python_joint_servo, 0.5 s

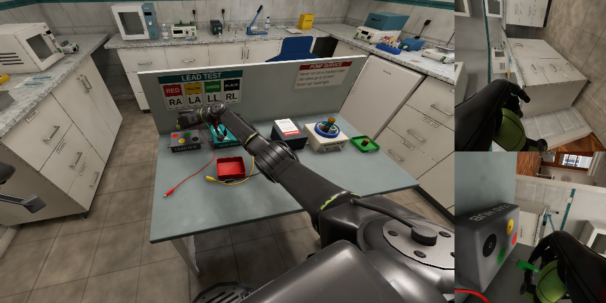R joints 60 13 -31 40 86 -47 -128, 760 -129 89, 84 9 -53, -9 100 3, 4, tips 17 32 105, 19 57 108, 6 45 65, -10 43 58, -22 41 52. L joints 79 65 -76 119 -146 87 -159, 516 375 202, 18 68 -71, -97 25 0, 47, tips 15 -4 123, 15 -89 124, 6 -43 74, -10 -40 66, -22 -39 59. Torso joints 446. Base. Camera 98 -33 557, 63 -30 -71, -42 -91 0
right.servo_j([1.045, 0.232, -0.541, 0.691, 1.497, -0.812, -2.236])
right.gripper.move(0.004)
right.move_thumb(0.017, 0.032, 0.105)
right.move_index(0.019, 0.057, 0.108)
right.move_middle(0.006, 0.045, 0.065)
right.move_ring(-0.010, 0.043, 0.058)
right.move_little(-0.022, 0.041, 0.052)
left.servo_j([1.386, 1.137, -1.320, 2.075, -2.552, 1.512, -2.771])
left.gripper.move(0.047)
left.move_thumb(0.015, -0.004, 0.123)
left.move_index(0.015, -0.089, 0.124)
left.move_middle(0.006, -0.043, 0.074)
left.move_ring(-0.010, -0.040, 0.066)
left.move_little(-0.022, -0.039, 0.059)
torso.move(0.446)
base.move(0.000, 0.000, 0.000)

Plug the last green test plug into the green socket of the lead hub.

right.servo_j([1.036, 0.207, -0.505, 0.619, 1.537, -0.807, -2.329])
right.gripper.move(0.001)
right.move_thumb(0.017, 0.034, 0.104)
right.move_index(0.019, 0.053, 0.107)
right.move_middle(0.006, 0.045, 0.064)
right.move_ring(-0.010, 0.042, 0.057)
right.move_little(-0.022, 0.042, 0.052)
left.move_little(-0.021, -0.039, 0.059)
